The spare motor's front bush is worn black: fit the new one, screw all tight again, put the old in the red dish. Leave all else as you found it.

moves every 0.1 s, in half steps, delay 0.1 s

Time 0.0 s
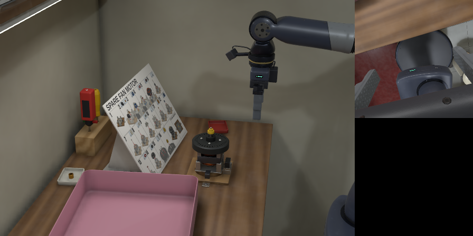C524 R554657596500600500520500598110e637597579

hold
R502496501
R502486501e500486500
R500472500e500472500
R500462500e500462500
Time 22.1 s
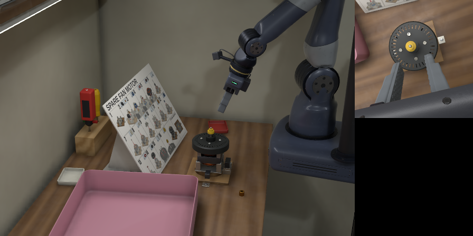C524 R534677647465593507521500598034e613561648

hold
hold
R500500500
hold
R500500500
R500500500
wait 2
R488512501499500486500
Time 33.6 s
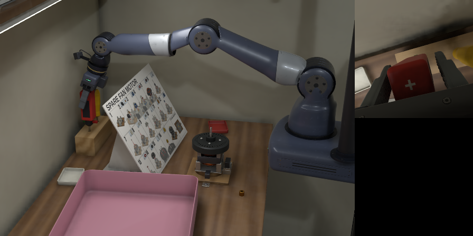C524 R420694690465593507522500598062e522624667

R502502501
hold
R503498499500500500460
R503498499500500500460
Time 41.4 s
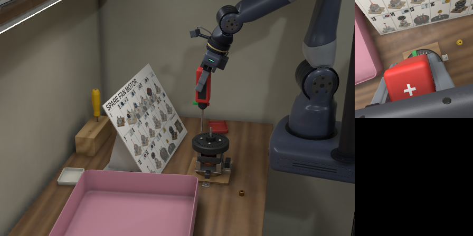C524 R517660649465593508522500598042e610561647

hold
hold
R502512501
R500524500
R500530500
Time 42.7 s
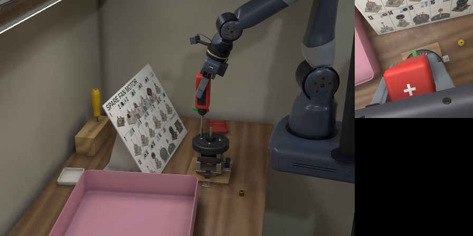C524 R516665649464593508522500598042e606560647

hold
hold
hold
hold
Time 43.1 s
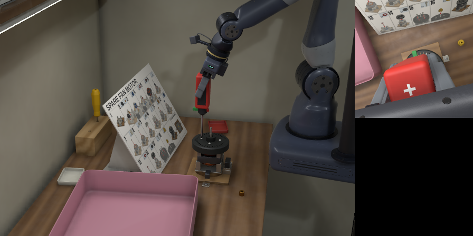C524 R516665649464593508522500598042e606560647

hold
hold
hold
hold
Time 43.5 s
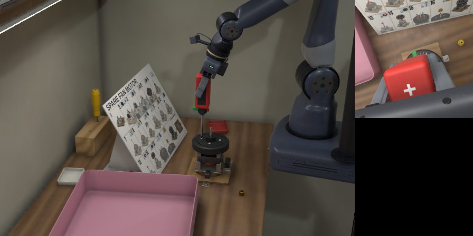C524 R516665649464593508522500598042e606560647

hold
hold
hold
hold
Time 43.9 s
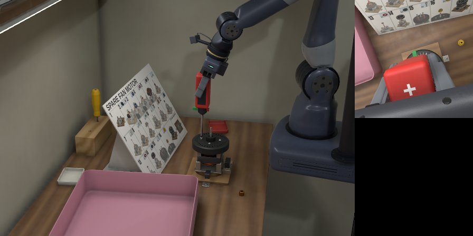C524 R516665649464593508522500598042e606560647

hold
hold
hold
hold
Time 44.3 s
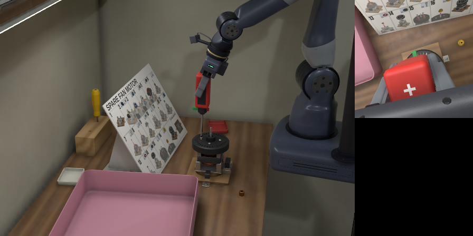C524 R516665648464593508522500598042e606561647

hold
hold
hold
hold
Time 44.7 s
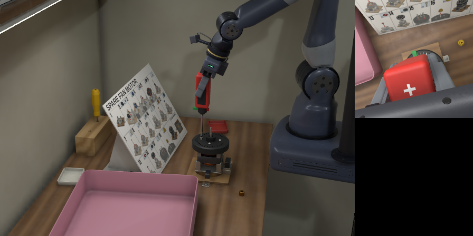C524 R516665648464593508522500598042e606561647

R502518501
R504504502
R502490501
R498482499
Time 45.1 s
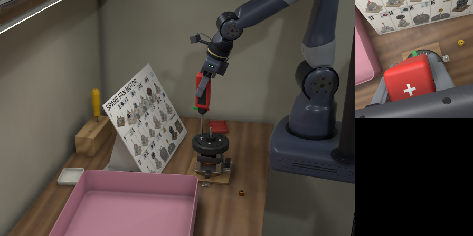C524 R517664649464593508522500598042e607561647

R499480493
R506486480
R513492466
R526498464
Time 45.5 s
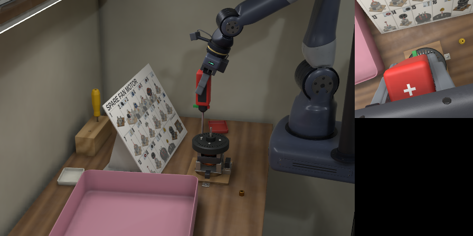C524 R517662644465593508522500598042e609561647

R532500469
R525506484
R510512494
R502522501
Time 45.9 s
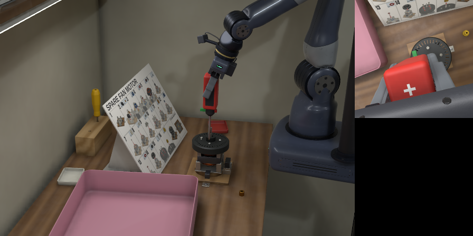C524 R522663640465593508522500598042e612561648

R500528500
R502518501
R502514501
hold
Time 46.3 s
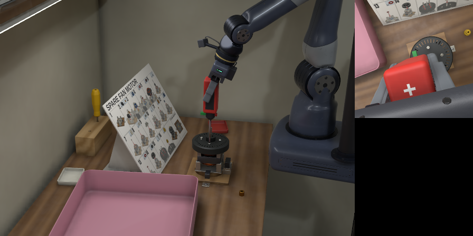C524 R522665640464593508522500598042e610560648

hold
hold
hold
hold
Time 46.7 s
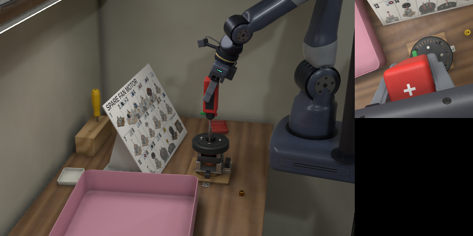C524 R522665640464593508522500598042e610561648

hold
hold
hold
hold
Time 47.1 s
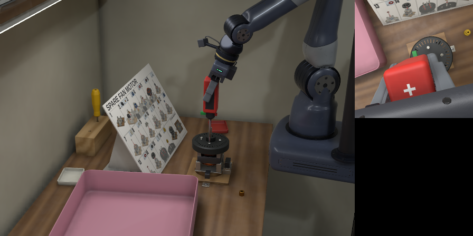C524 R522665640464593508522500598042e611561648

hold
hold
hold
hold
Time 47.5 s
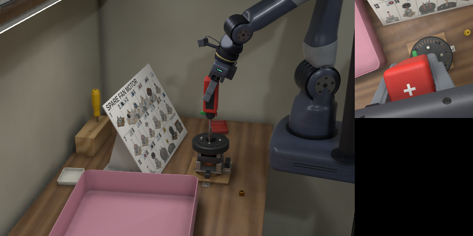C524 R522665640464593508522500598042e611561648

hold
hold
hold
hold
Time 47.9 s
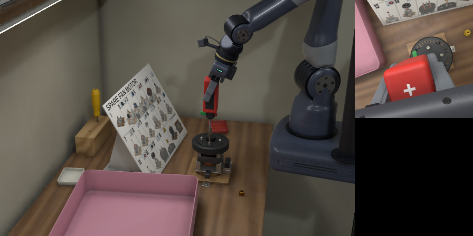C524 R522665640464593508522500598042e611561648

hold
hold
hold
hold
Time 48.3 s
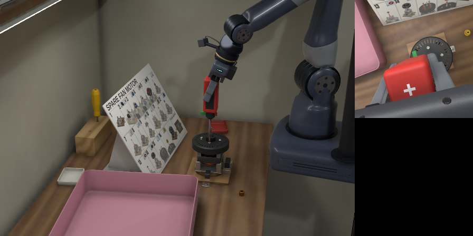C524 R522665640464593508522500598042e611561648

hold
hold
hold
hold
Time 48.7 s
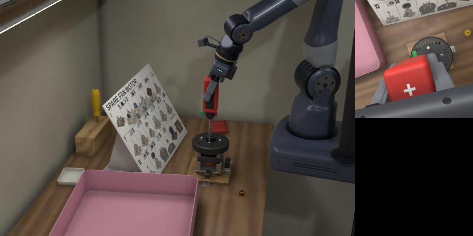C524 R522665640464593508522500598042e611561648

hold
hold
hold
hold
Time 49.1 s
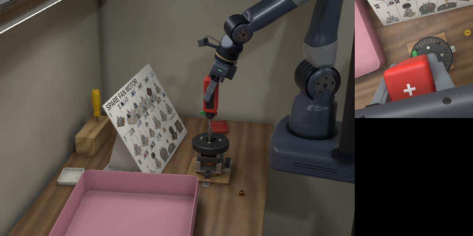C524 R522665640464593508522500598042e611561648

hold
hold
hold
hold
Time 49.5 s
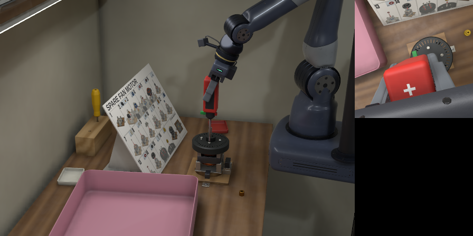C524 R522665640464593508522500598042e611561648

hold
hold
hold
R501504503
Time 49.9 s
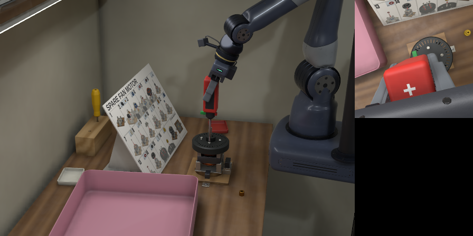C524 R522665640464593508522500598042e611561648

R502490501
R504482500
R509478500
R521488507
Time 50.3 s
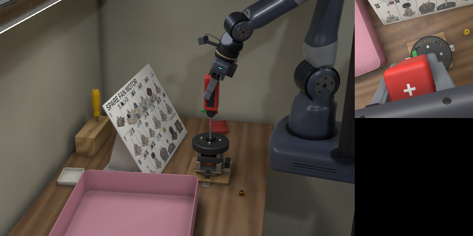C524 R523662640465593508522500598042e614561648

R535494516
R538498527
R533500531
R520506522
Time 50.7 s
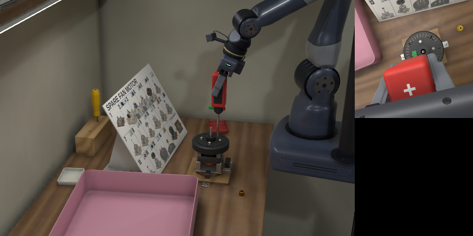C524 R530662644465593507522501598042e622562649

R508512511
R500522504501500498500
R499528502
R500518500
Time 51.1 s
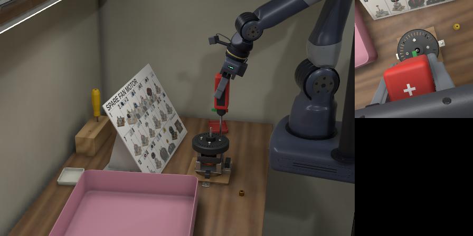C524 R531665646465593508522500598042e620561648

hold
R502514501
hold
hold
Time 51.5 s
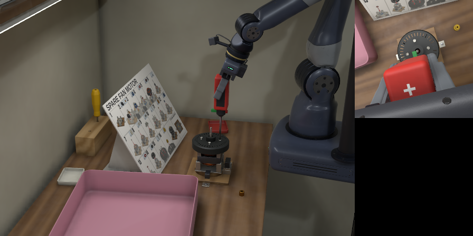C524 R531665646464593508522500598042e620561649

hold
hold
hold
hold
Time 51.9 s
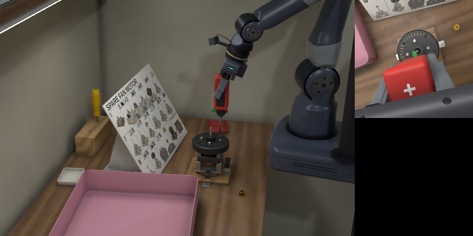C524 R531665646464593508522500598042e620562649

hold
hold
hold
hold
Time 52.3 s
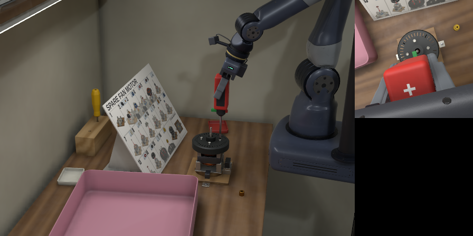C524 R531665646464593508522500598042e620562649

hold
hold
hold
hold
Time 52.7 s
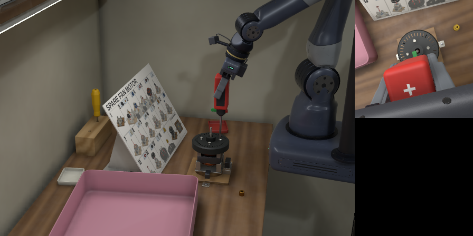C524 R531665646464593508522500598042e621562649

hold
hold
hold
hold
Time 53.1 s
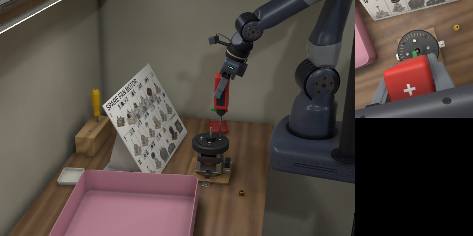C524 R531665646464593508522500598042e621562649

hold
hold
hold
hold
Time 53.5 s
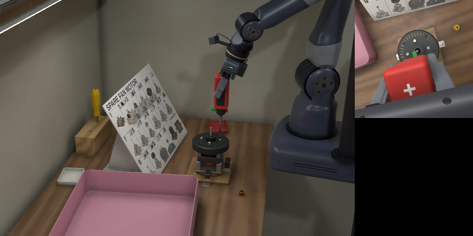C524 R531665646464593508522500598042e621562649

hold
hold
hold
hold
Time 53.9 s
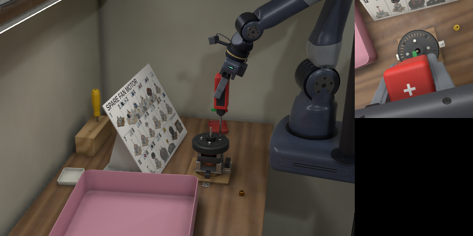C524 R531665646464593508522500598042e621562649

hold
hold
hold
hold
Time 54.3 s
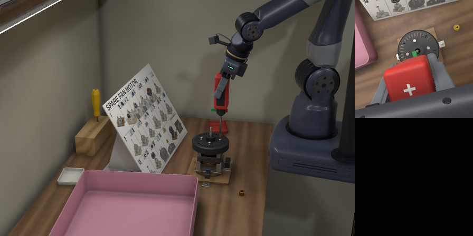C524 R531665646464593508522500598042e621562649

hold
R504518502
R504504502
R502490501
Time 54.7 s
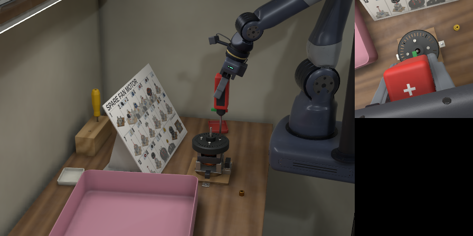C524 R531665646464593508522500598042e621562649

R500482504
R499482511
R494488524
R487494534
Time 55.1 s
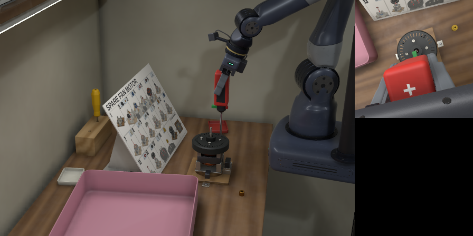C524 R530662648465593508522500598042e623562648

R476498537
R470500531
R478504520
R491510509
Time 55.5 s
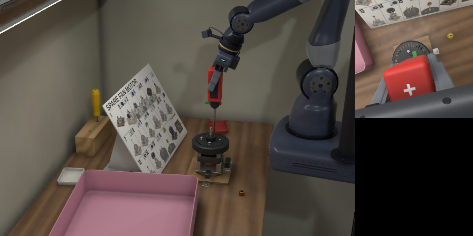C524 R525663654465593508522500598042e617561647

R499522502
R502528501
R500520500
hold
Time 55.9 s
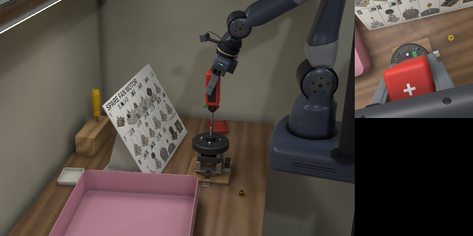C524 R525665655465593508522500598042e614561647

hold
hold
hold
hold
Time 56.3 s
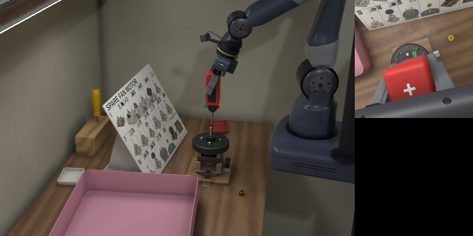C524 R525665654465593508522500598042e614561647

hold
hold
hold
hold
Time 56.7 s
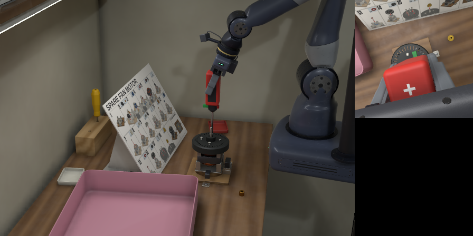C524 R525665654465593508522500598042e614561647

hold
hold
hold
hold
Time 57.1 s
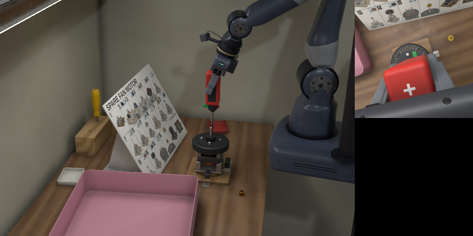C524 R525665654465593508522500598042e614561647

hold
hold
hold
hold
